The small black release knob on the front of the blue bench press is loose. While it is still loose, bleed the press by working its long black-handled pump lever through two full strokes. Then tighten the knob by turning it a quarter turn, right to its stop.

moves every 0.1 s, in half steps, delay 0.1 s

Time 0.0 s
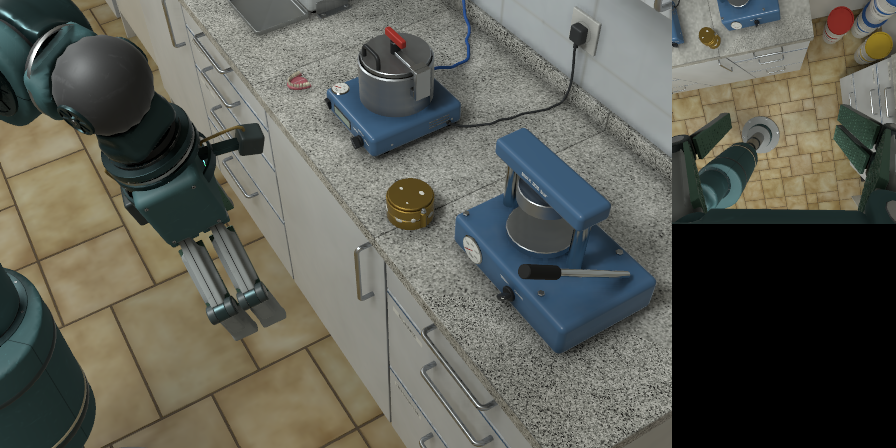C548 R458677397523596513531505405164e302591469

hold
R500504500
R500516500e500516500
R500530500e500534500
R500542500e500542500
R500552500e500540500
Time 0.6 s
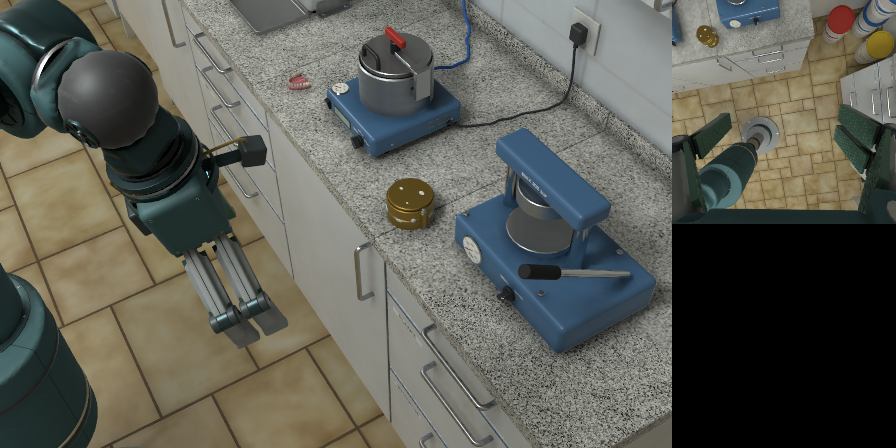C548 R458682397523596513531505405164e302595469

R500550500e500540500
R500542500e500540500
R500536500e500540500
R500538500e500540500
R499538502e500540500
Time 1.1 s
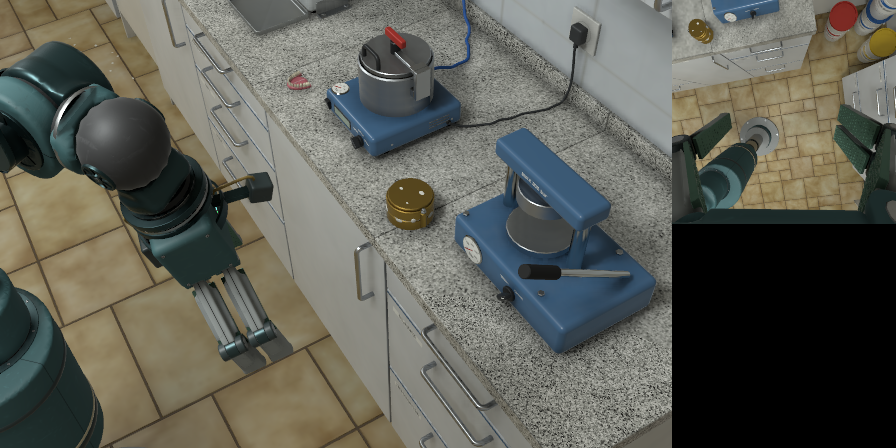C548 R458695397523596513531505405164e302606469

R500538500e500540500
R500538500e500540500
R500532500e499540502
R500518500e497530501
hold
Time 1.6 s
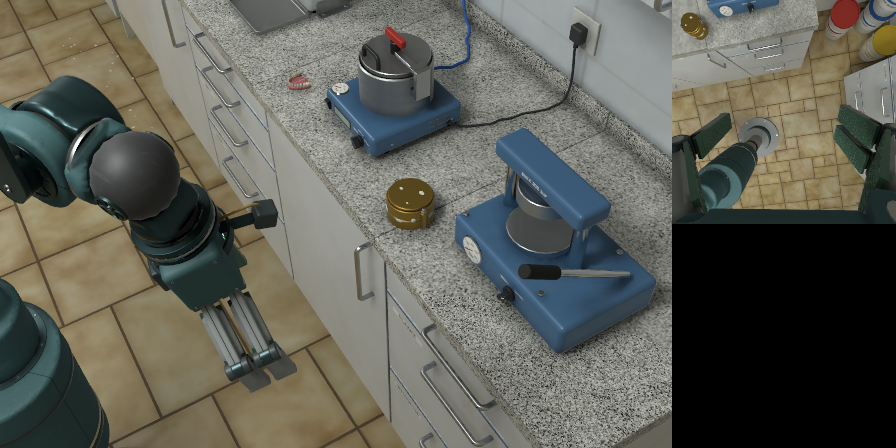C548 R458705397523596513531505405164e302617469

hold
hold
hold
hold
R512502507499492496496
R528504512498482493491
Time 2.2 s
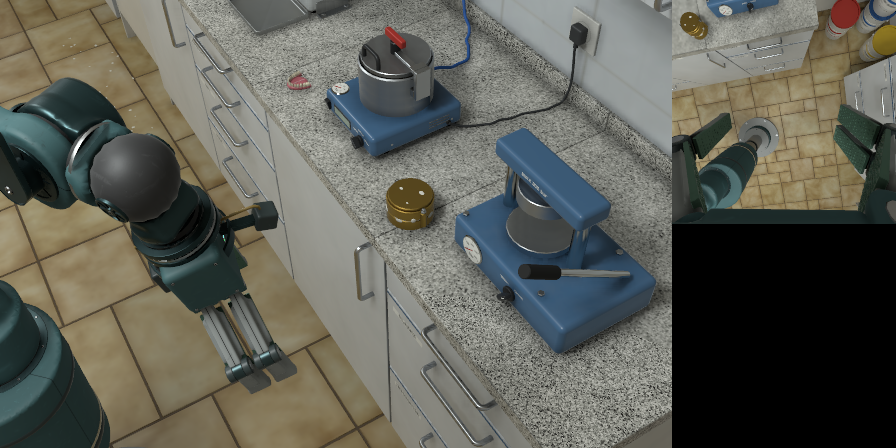C548 R458705397523596513531505405164e302619469

R539508516498474489500
R544510520497468486486
R542508519495466483500
R543508518495466483495
R540508519495468483500
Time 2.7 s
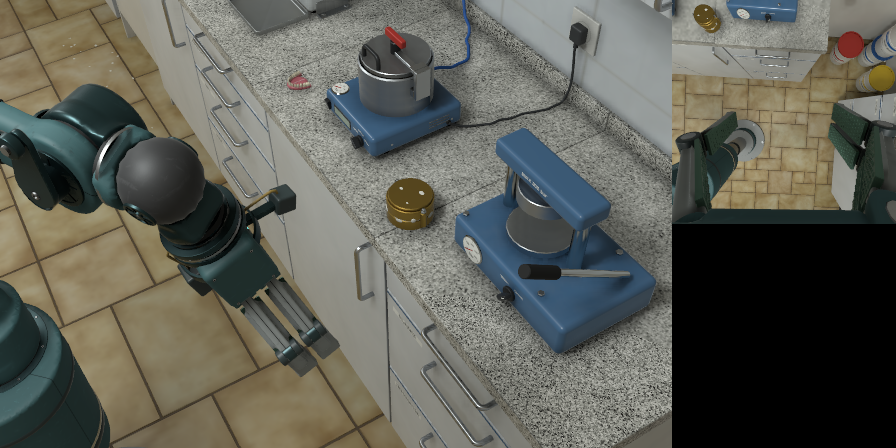C548 R468707401529594516555498416150e305618466

R542508519493468483495
R538508518493468483500
R537508516493468483496
R534508517491468484500
R534508519491468484495
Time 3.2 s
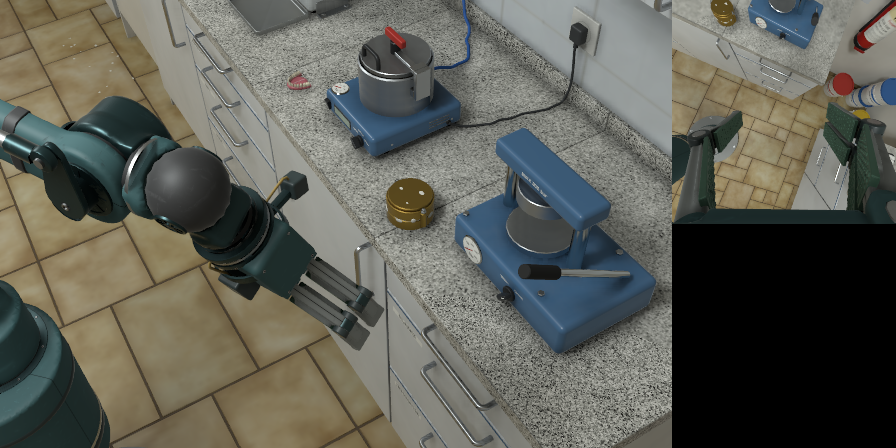C548 R480709406537591521577483439135e310618464

R536508517491468484500
R535510515489470483496
R532510516489470483500
R532508516489470483496
R532508516489470483500
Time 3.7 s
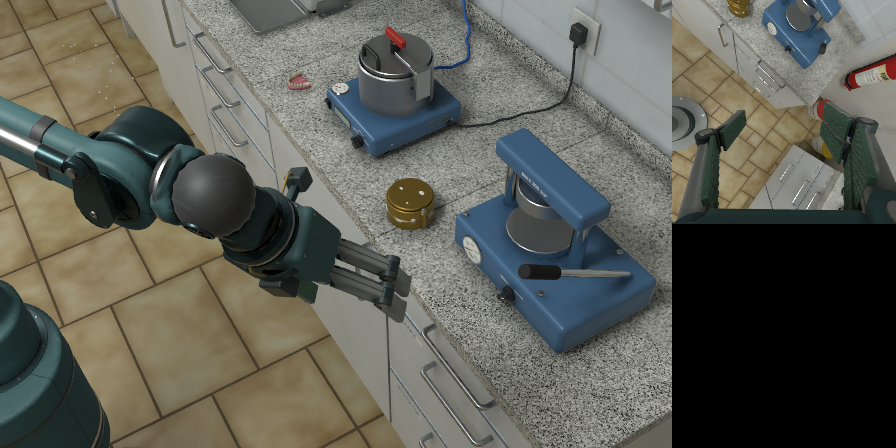C548 R489712411543587524588465468126e314618462

R532508518489470483496
R532510516487470483500
R532512516486470484495
R531510515486470484500
R531510515486470484496
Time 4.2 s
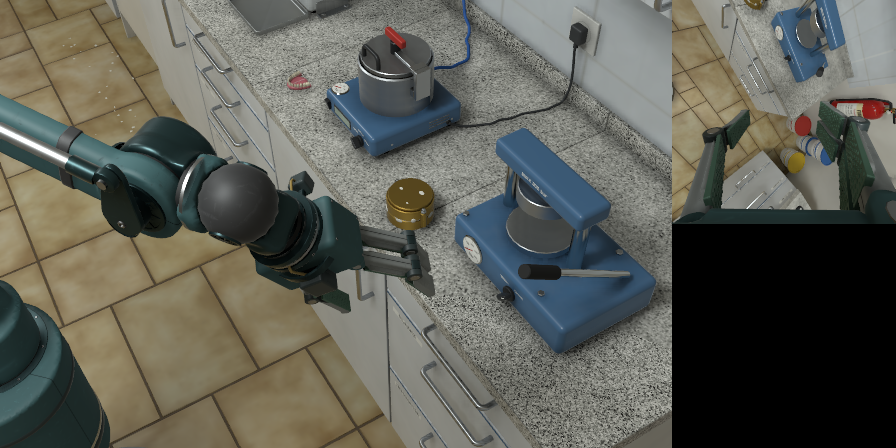C548 R498715416548584527587450500113e318618460

R528510517485470484500
R530512517485470484496
R530510517484472486500
R531510515484472486496
R530512517484472486500
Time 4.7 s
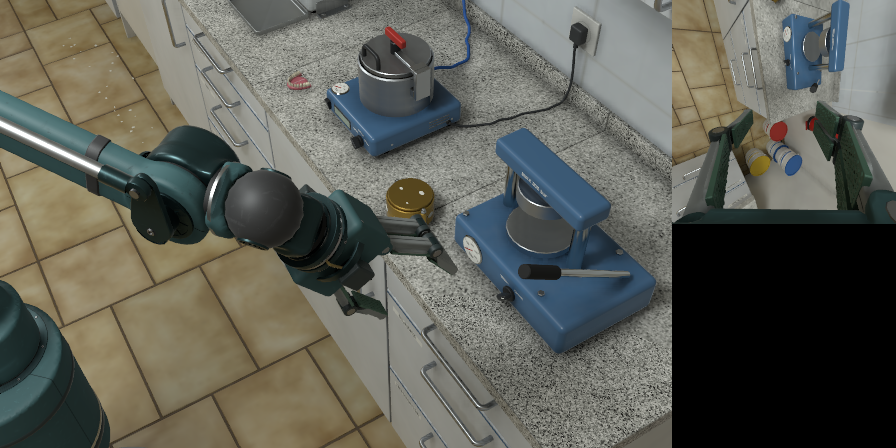C548 R507718420551581529574441533105e324618458

R531514515484472486496
R530514517482470485500
R528512517482470485496
R530514517482472485500
R531516515482472485495
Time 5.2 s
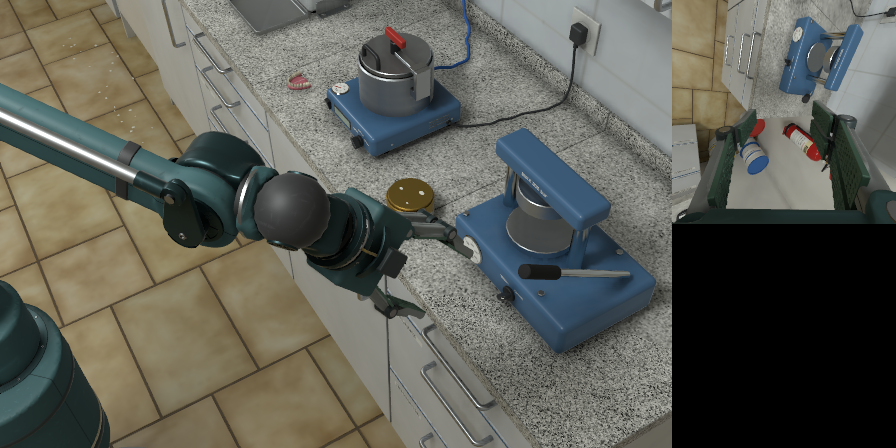C548 R516721425554579530552441562093e330619456

R530516517481472487500
R529514519481472487496
R530516517481472487500
R528518517481472487495
R529518519481472487500
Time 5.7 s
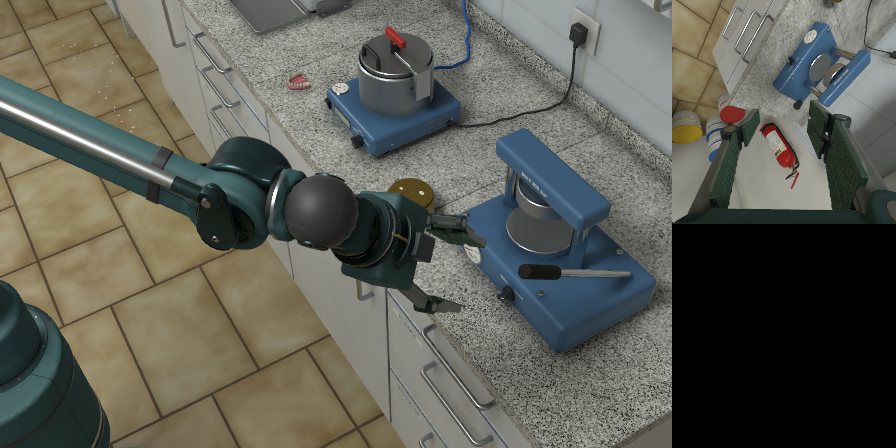C548 R524726429555577531524449583084e337620454

R529518519479474486495
R530520517479474488500
R530520517481472489496
R534524519481472489500
R531524520481472489496
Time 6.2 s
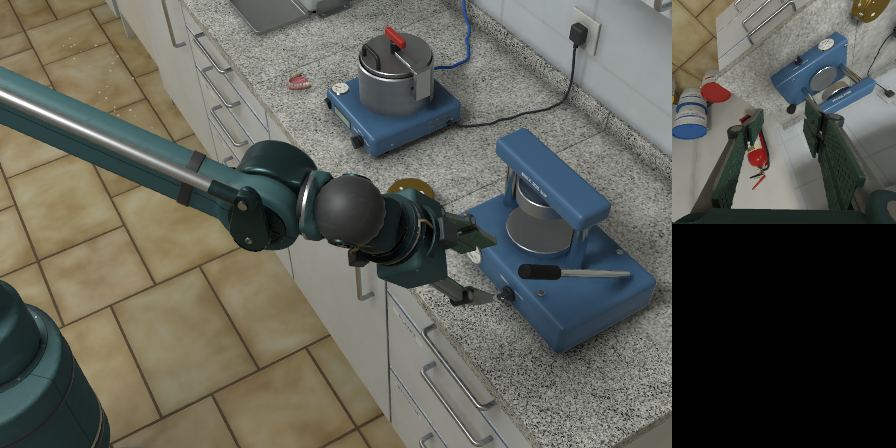C548 R533731434556577531495466594070e345621453

R531524520479472488500
R534526519479472488500
R532528522481472489500
R535530521481472489500
R541536523483474489500
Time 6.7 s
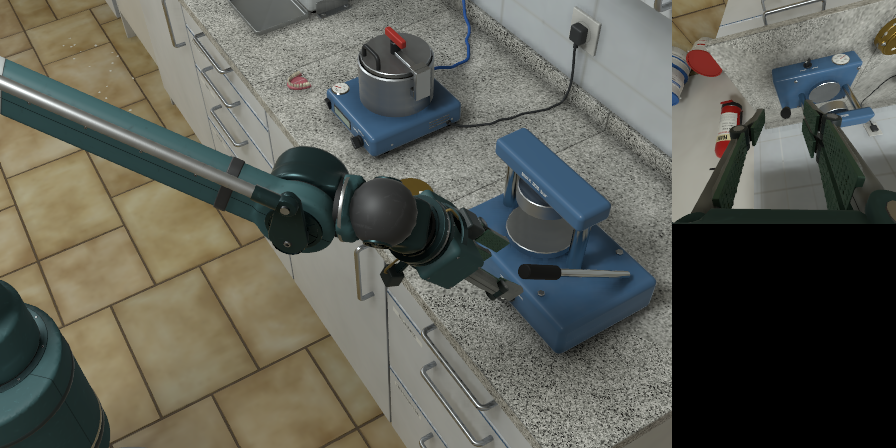C548 R542739440555577531465487593066e355624452

R545540527484480490500
R551546529491490495500
R549548530
R544544525500500500500
R533532520
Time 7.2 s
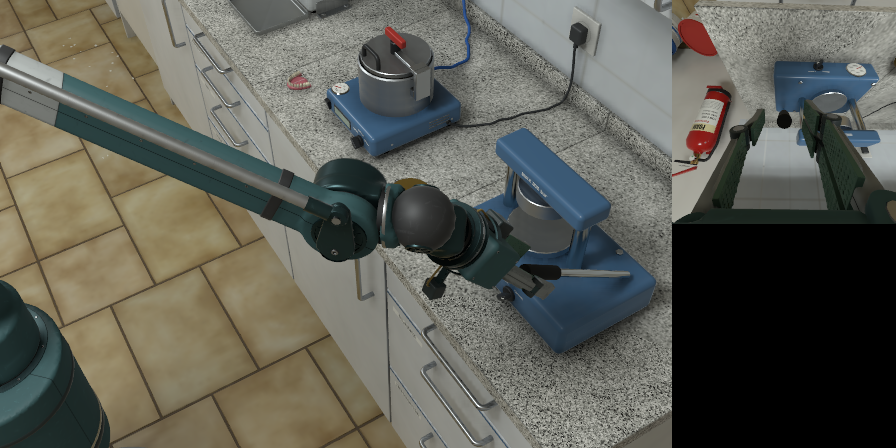C548 R555751447555577531451500587066e369629451

R521520512
R512512507
hold
R502502501
hold
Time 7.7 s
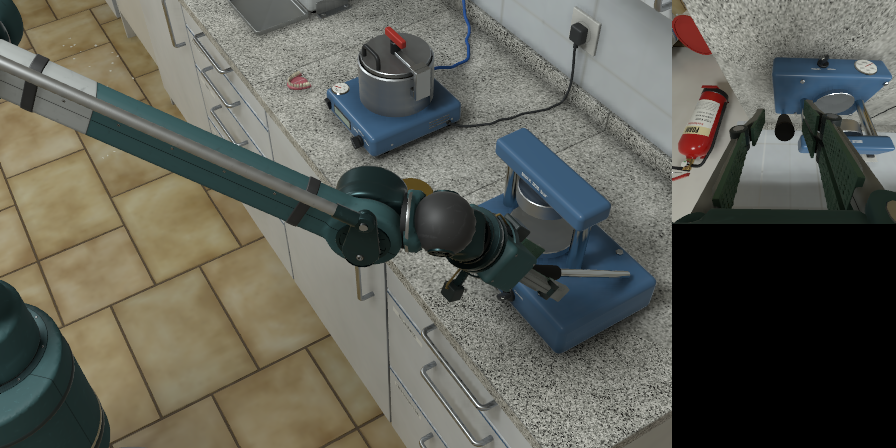C548 R561756451555577531451500587066e376632451

R500500500
R500498500500500500474
hold
R501498503500502500460
R501498503501502498460
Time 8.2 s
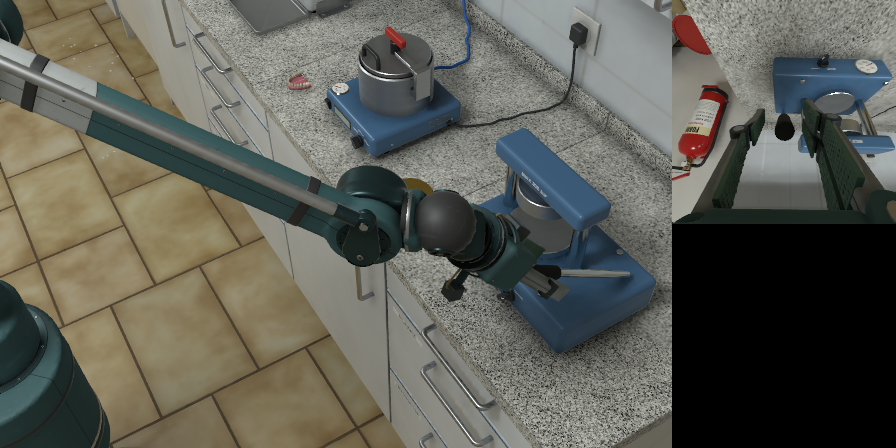C548 R561756451555577531451500587066e376632451

R502498501501500498460
R501500498500500500460
R500500500500500500474
hold
R498504499
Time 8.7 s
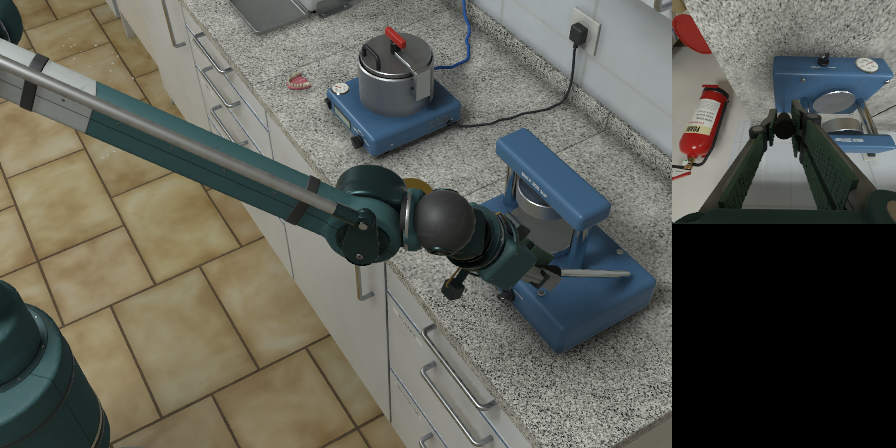C548 R561756451556577531452500588023e376632452

R489518494505500493500
R481538489511500483500
R474558484513500475500
R472570483515500476500
R475576487515500476500
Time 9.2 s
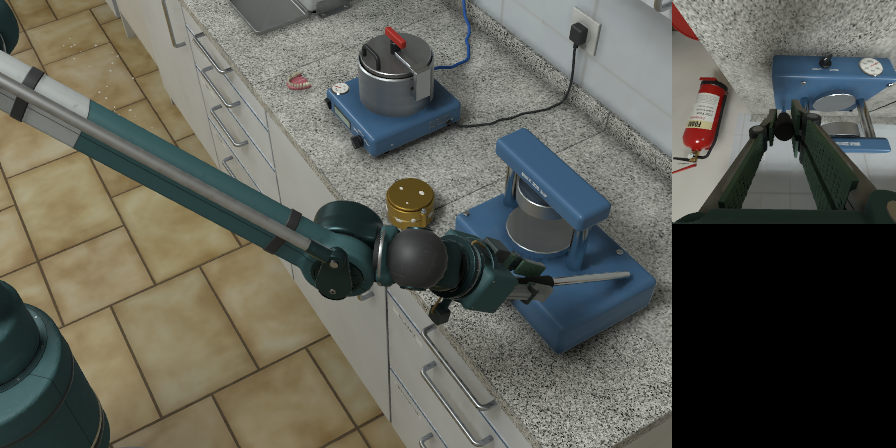C548 R558763449566565537451500587023e376632449

R479578488513502477500
R484574492511502481500
R489564494510500484500
R492550497506500489500
R496534499502500494500
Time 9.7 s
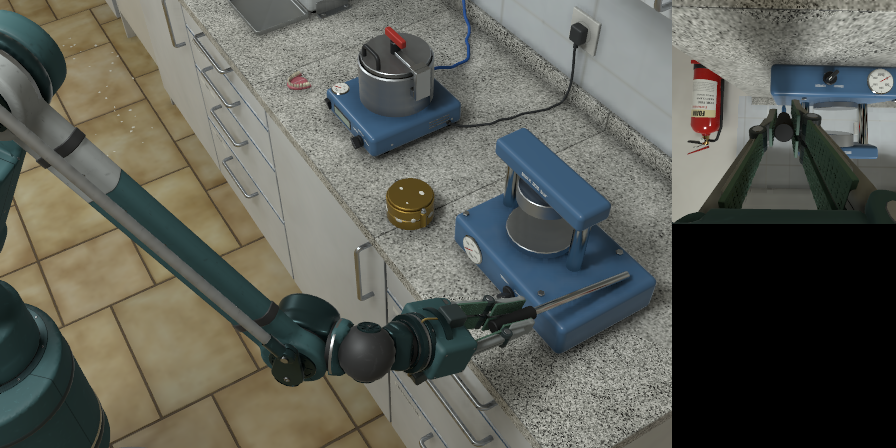C548 R552782446581538544452500588023e391641440

R500520500
R500510500
hold
hold
R502492501494500511500
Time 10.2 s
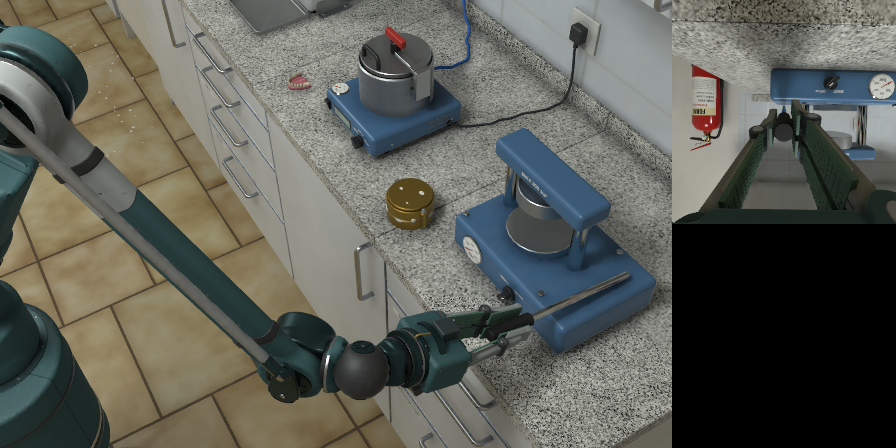C548 R552785446583534545452500588023e395644439

R505472504489500519500
R511450506486500527500
R516436510483500528500
R521428512483500528500
R526428516483500528500
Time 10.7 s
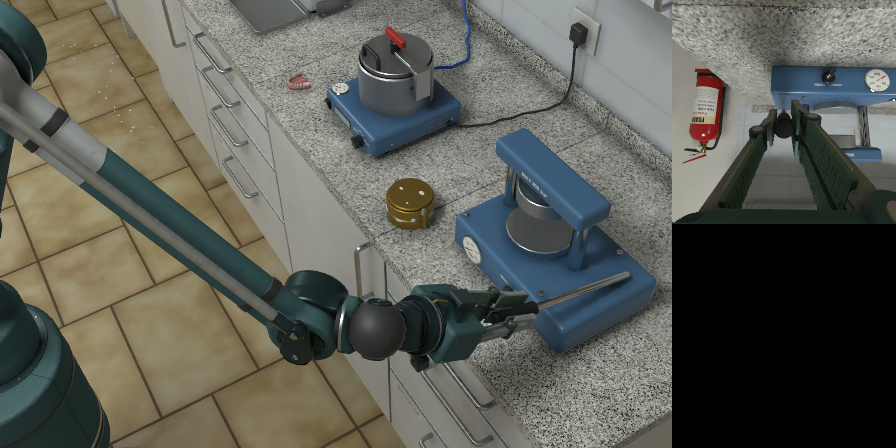C548 R553775447574554540452500588023e381635445

R530432517487500525500
R530438517488498521500
R527452514492498516500
R517472511495500509500
R502502501504500495500
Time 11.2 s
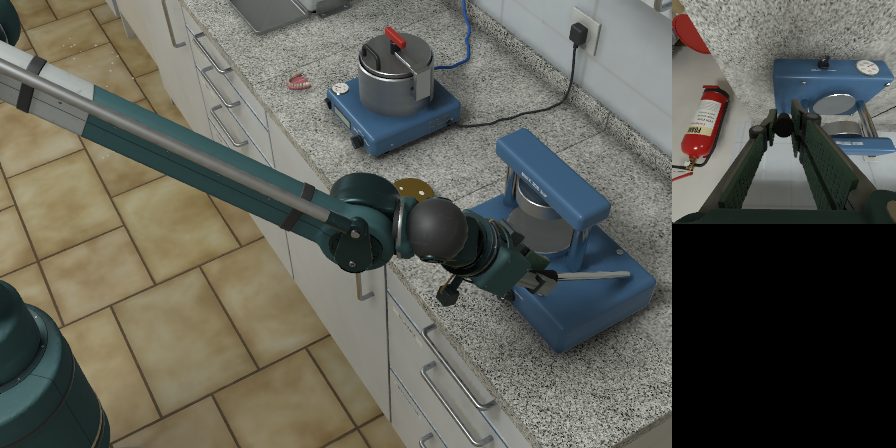C548 R560757451556577530452500588023e376632451

R486530493511500483500
R476554485513500475500
R472570483516500474500
R473578486516500474500
R479582488513500475500
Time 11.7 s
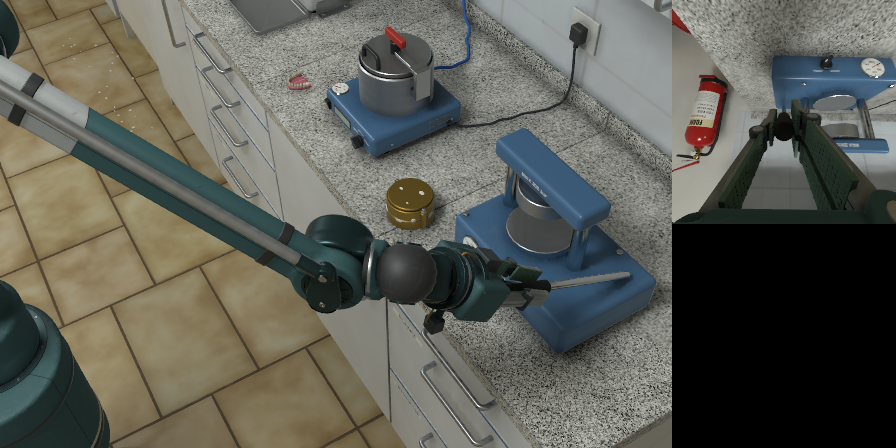C548 R556766448569561538452500588023e377632448

R484580492512500479500
R489574494511500481500
R494556498507500488500
R498534499501500496500
R501502503495500509500
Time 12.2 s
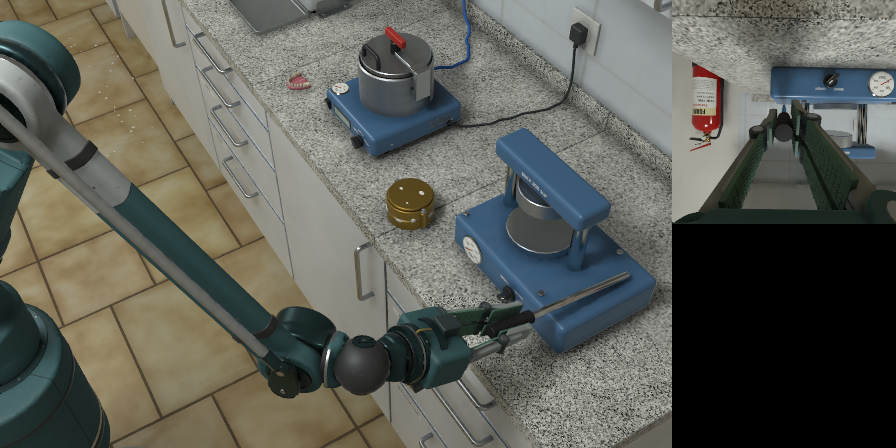C548 R551784446583534545452500588023e394643439

R505476504489500519500
R512452507485500529500
R517434511482500532500
R523426513482500532500
R528426517483500528500
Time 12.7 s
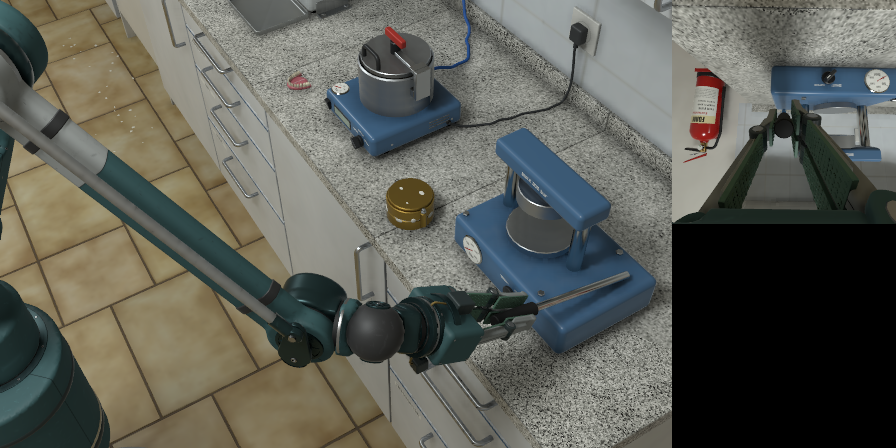C548 R553775447574553541452500588023e382635445

R530432517487498525500
R530440517488498521500
R527456514493500514500
R519470511495500509540
R511486506499500502540
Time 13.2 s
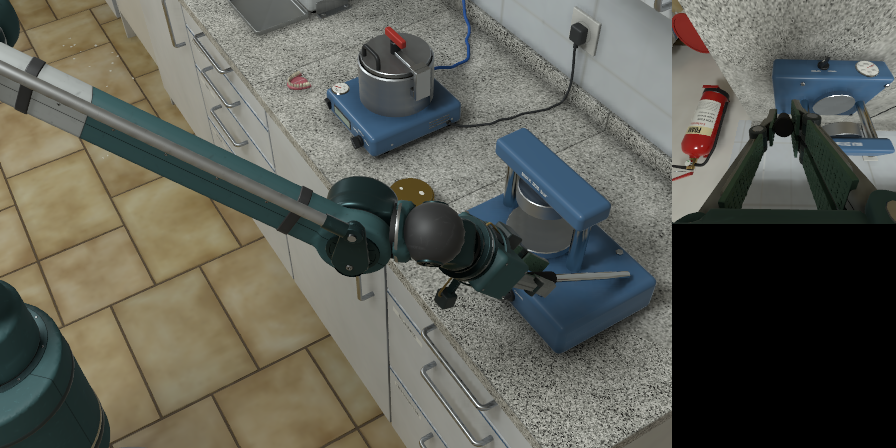C548 R560758450557576531452500588023e375632451

R506496502501500498540
R504500501501500496540
R499498502501500498528
R498498499
hold
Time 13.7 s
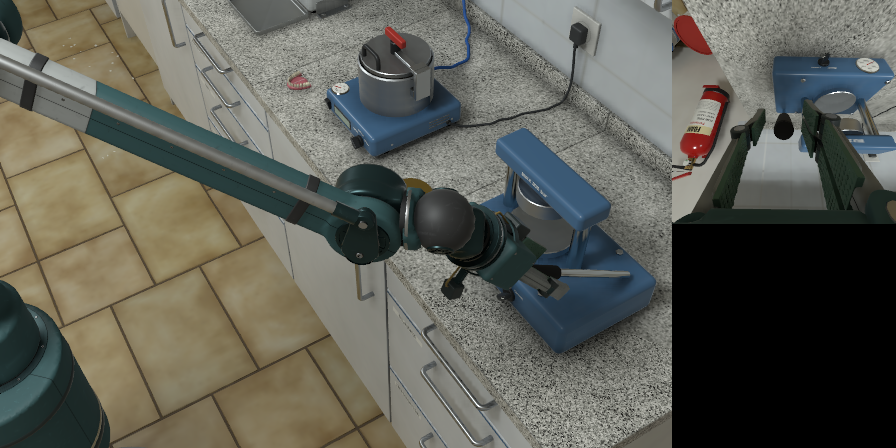C548 R561756451556577530452500588064e376632452

hold
hold
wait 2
R480500491506500500500
R456504480513502498500
R434518472523506496500
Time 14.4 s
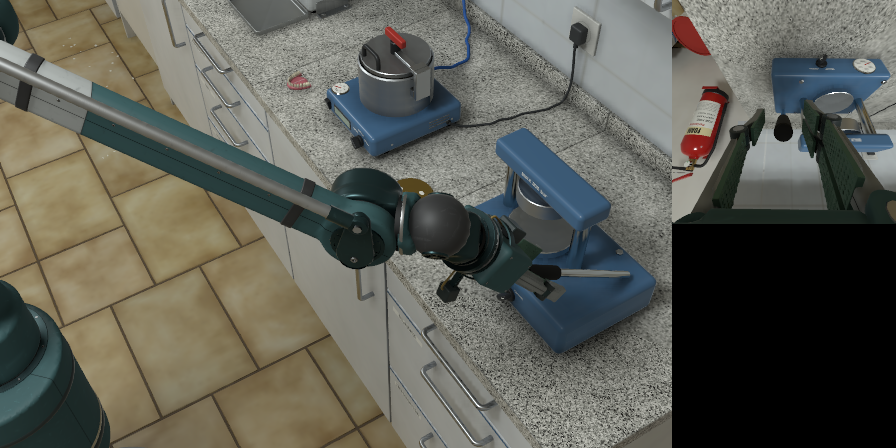C548 R558756450556576533452498588066e375631451

R425536477531508496496
R430550487537508497500
R444562501537506497485
R460568511537506498500
R470570519536506500481
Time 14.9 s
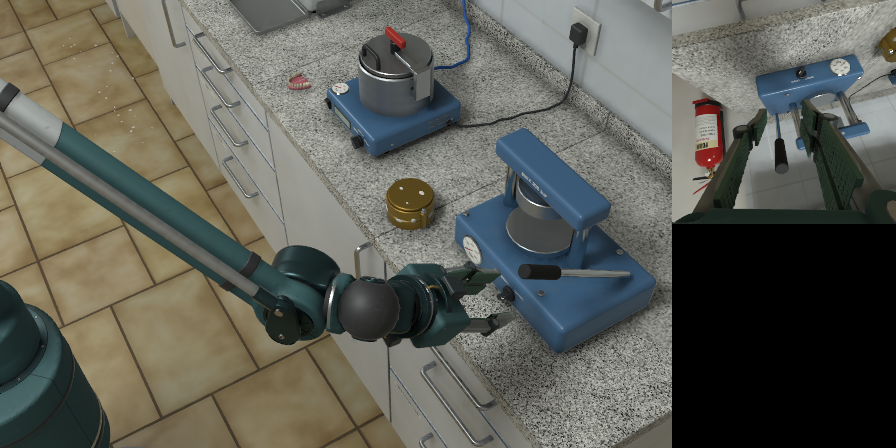C548 R540769447565559549459473587051e371630446

R484572526536506500500
R493572531536506500493
R501572539534504500500
R511570546535504498500
R526568552537506498500
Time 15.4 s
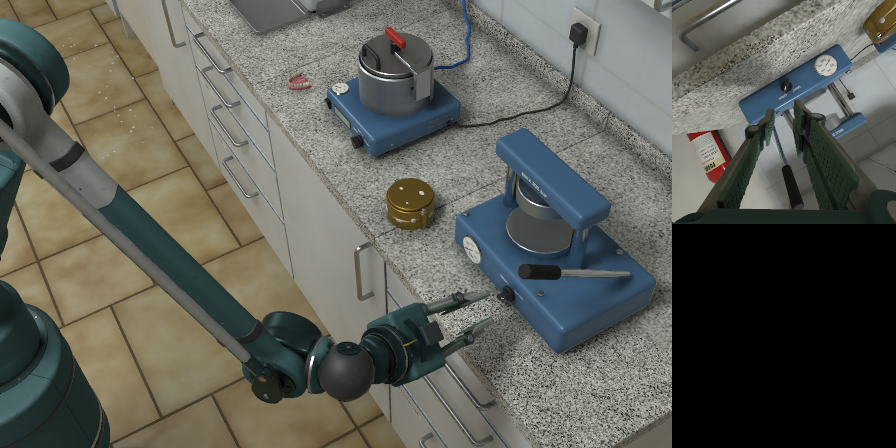C548 R538788456571536560464445576033e390641438

R536564558534506500500
R542550555523504500500
R539534546513502500500
R532520535506500502500
R525512524
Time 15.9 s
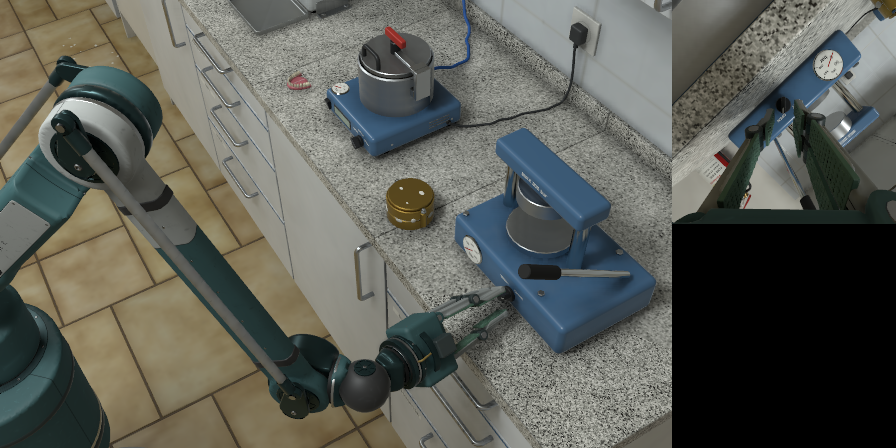C548 R547801469575519563466429562033e414660438

R516506514
R510504508
R503500503
hold
hold
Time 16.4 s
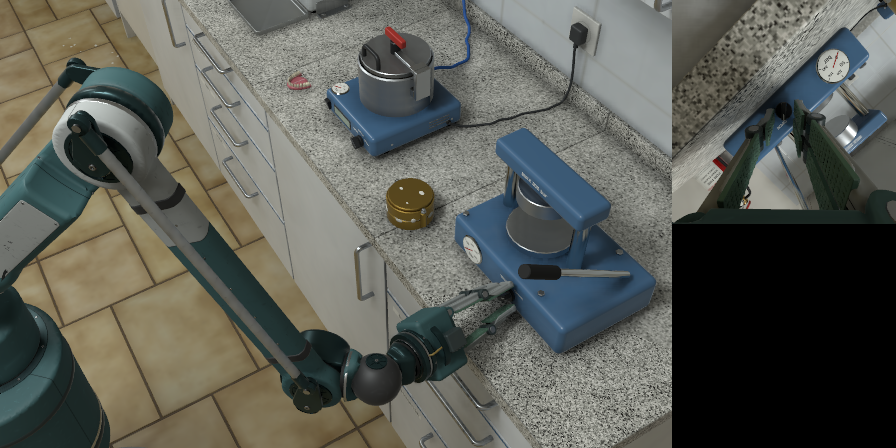C548 R551803473575520563466429562033e417662441

hold
R502500501500500500487
R503502503500500500467
hold
hold
hold
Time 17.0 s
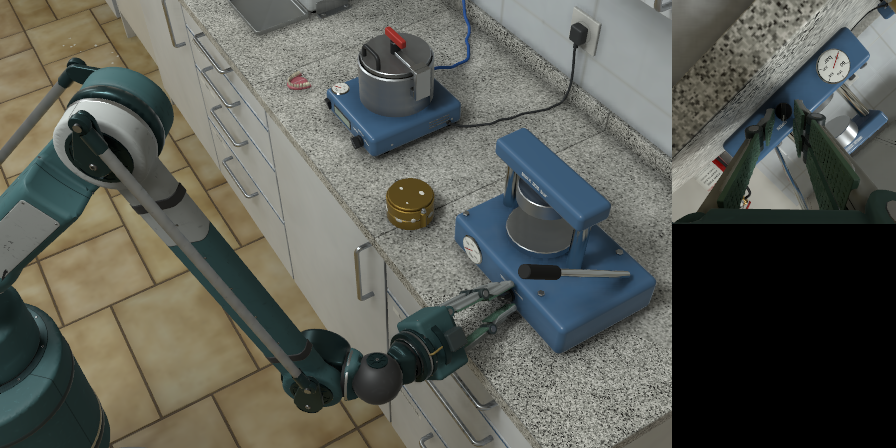C548 R551803473575520563466429562033e417662441

hold
hold
R500498500499500497500
R499498502491500495500
R499496502481500489500
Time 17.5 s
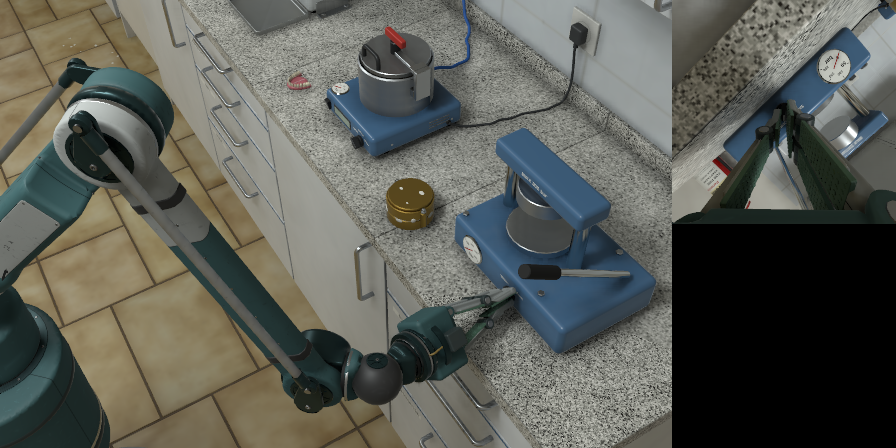C548 R551803473575520563466430563009e417662441

R499496504474498484500
R499496504470498483500
R499496504471498481500
R499496504471498481500
R499496504470498483500
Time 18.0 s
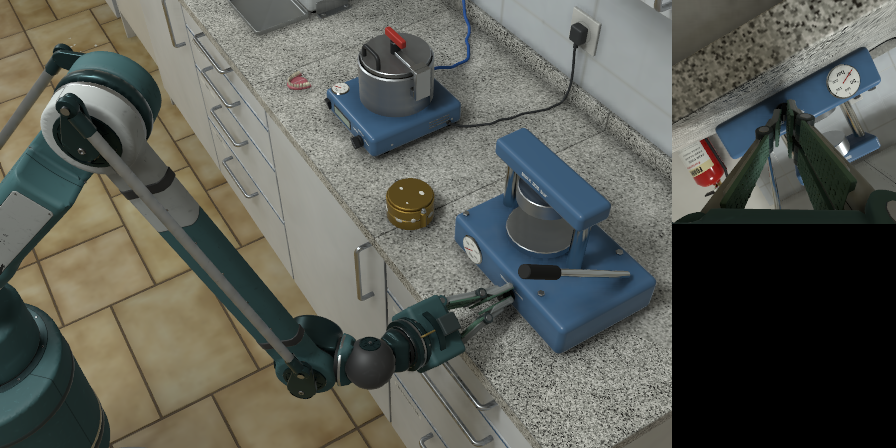C548 R551802474578525557458454578009e414658444

R499498504468498482500
R499498504469498480500
R499498504470498483500
R499498504470496483500
R499498504470496483500
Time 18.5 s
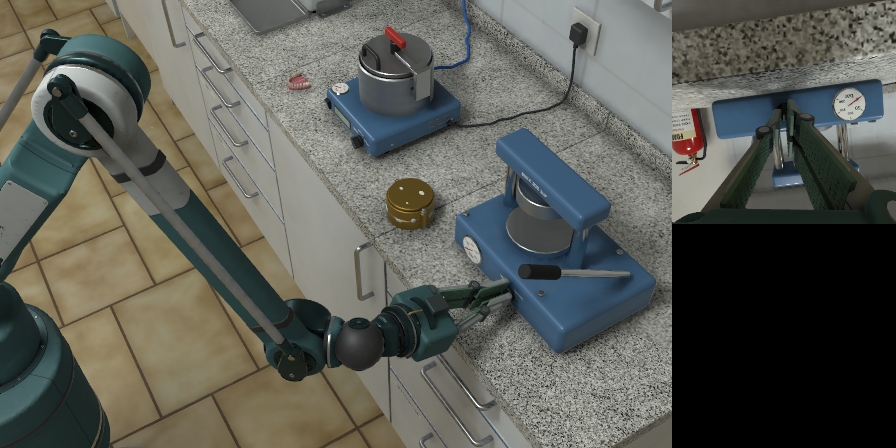C548 R550802475583528548453488588009e411655449

R499498504468498482500
R499500504468498482500
R499500504470498483500
R499500502470496483500
R499500502468496482500
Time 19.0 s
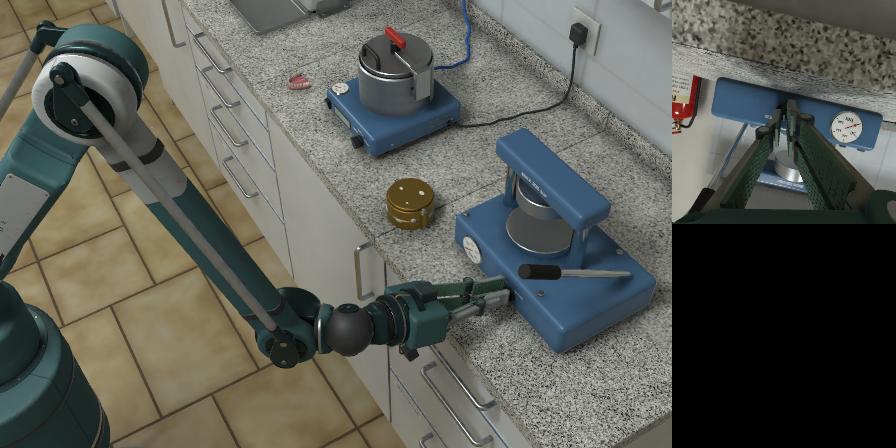C548 R550802476588527540454523586009e410654453

R499500502468498482500
R499500502468498482500
R499500502468498482500
R499500502468498482500
R499500502470498483500
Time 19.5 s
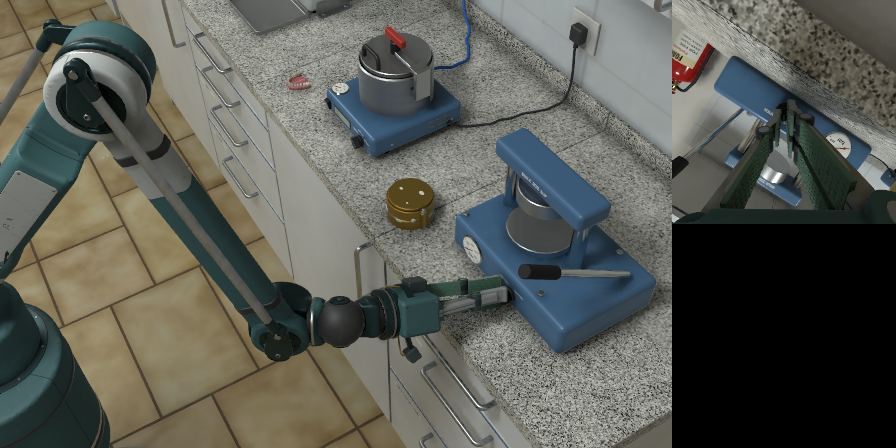C548 R549803477592522532461557573009e412655456

R499500502475498487500
R500500500482498491500
hold
hold
R500498500492498497516
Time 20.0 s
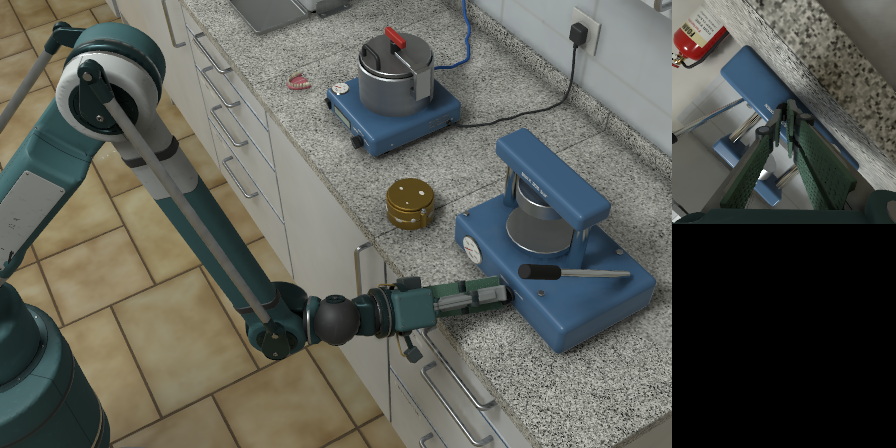C548 R549803477594519529467571562009e415657458

hold
hold
hold
R496500499
R477494492
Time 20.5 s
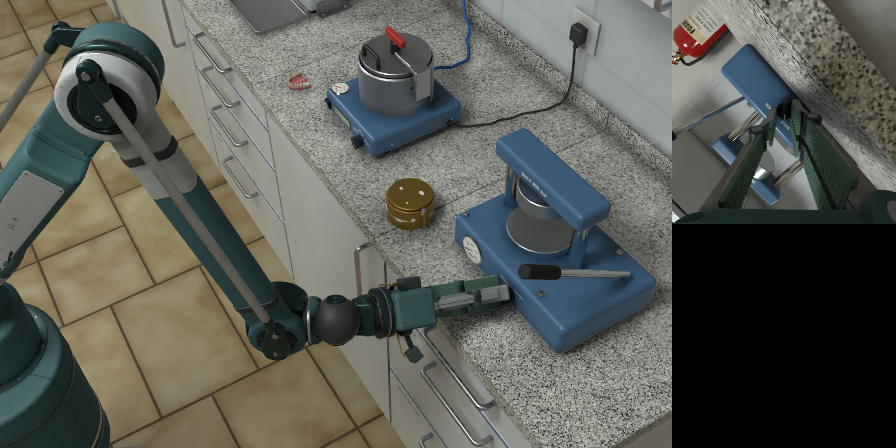C548 R549803477594519529467573560025e414657458

R455486484501502503521
R436476477504504512500
R429466474510506520540
R429458472512508526533
R439456474512508526500
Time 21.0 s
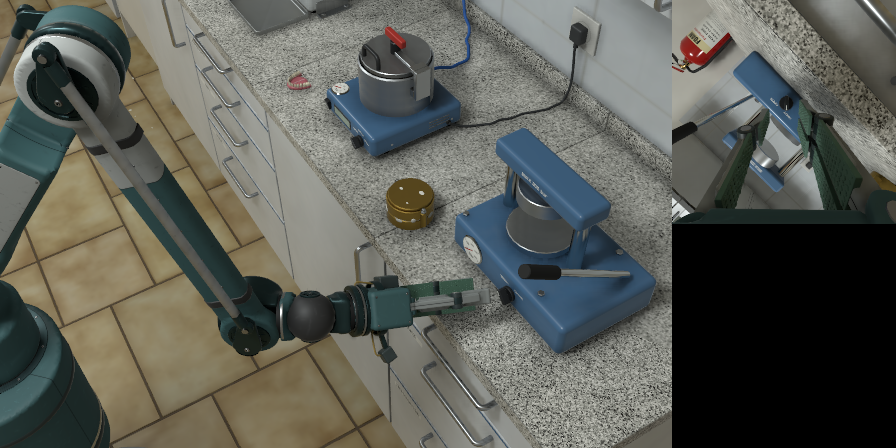C548 R536797472593525527463568563058e402647456

R445452476511506523500
R456456480508506518500
R468464484507504511500
R486482491503502503500
R497494497
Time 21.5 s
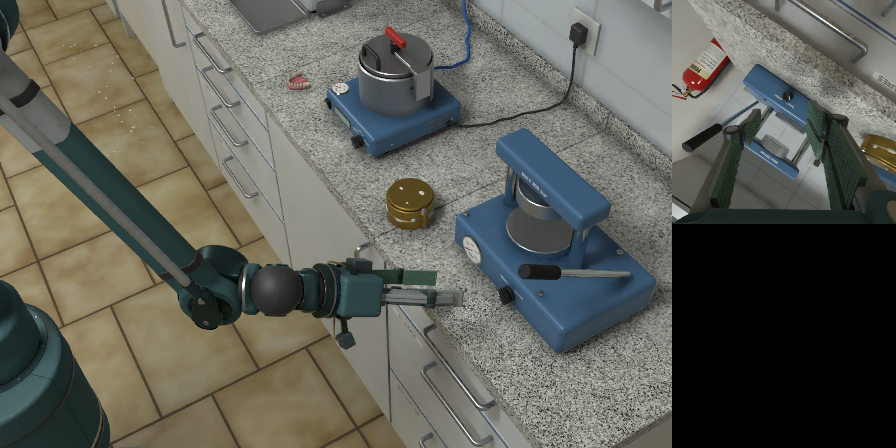C548 R522786466587542526454553571079e373630456

hold
hold
hold
hold
hold
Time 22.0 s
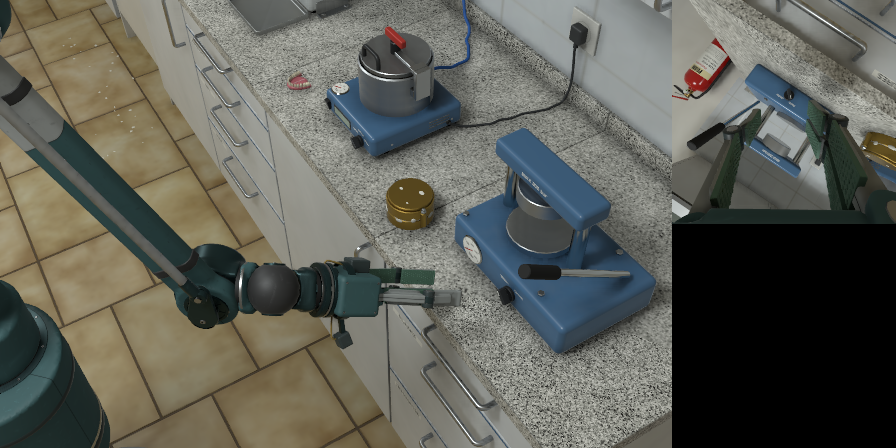C548 R521785466588541525454553571079e372630456

hold
hold
hold
hold
hold
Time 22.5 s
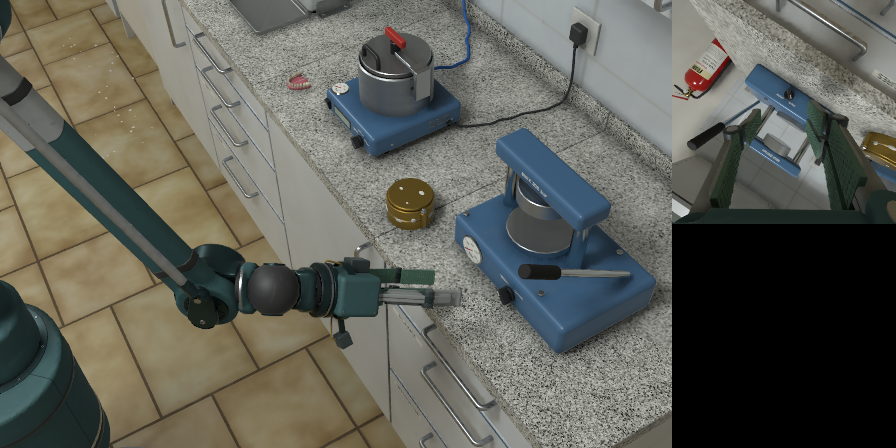C548 R521785466588541525454553571079e372630456

hold
hold
hold
hold
hold
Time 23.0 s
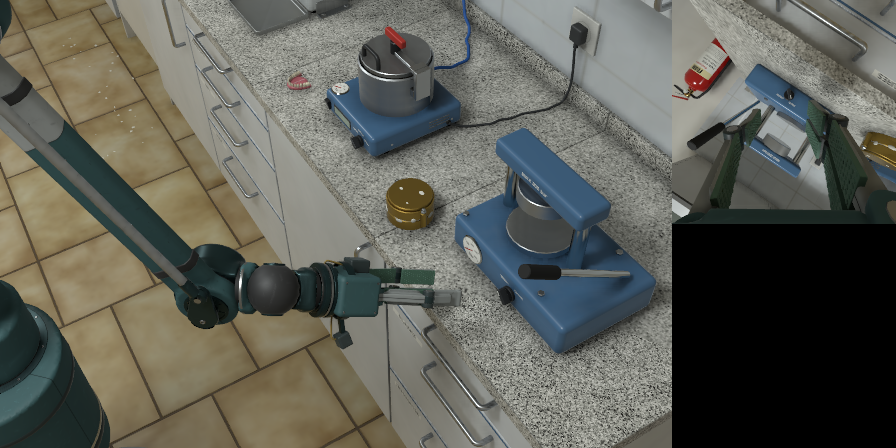C548 R521785466588541525454553571079e372630456

done
